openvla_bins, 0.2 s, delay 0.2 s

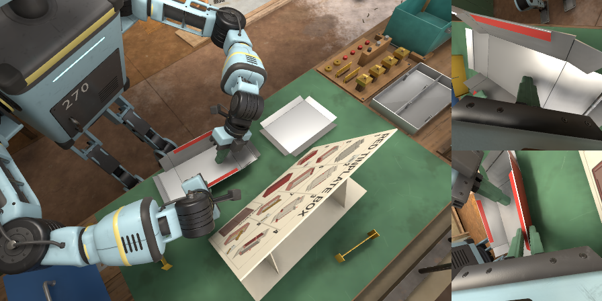R -57 106 733, 3 -12 99, 46 88 9, 13. L -19 26 811, -36 69 63, 77 -17 61, 0. Base. Camera 725, -10 -50 -86

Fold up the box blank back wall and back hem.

129 128 119 129 128 128 25 128 128 128 128 128 128 0 128 128 128
